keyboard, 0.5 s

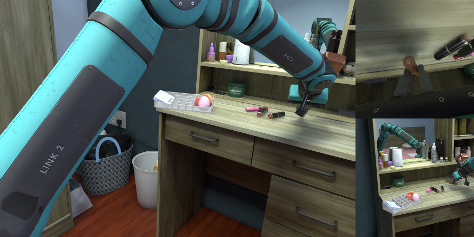R 456 250 908, 26 68 69, -94 1 35, 16. Camera 296, 1 32 95, 100 -5 0

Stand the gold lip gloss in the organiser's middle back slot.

> a100 s16 q20 x16
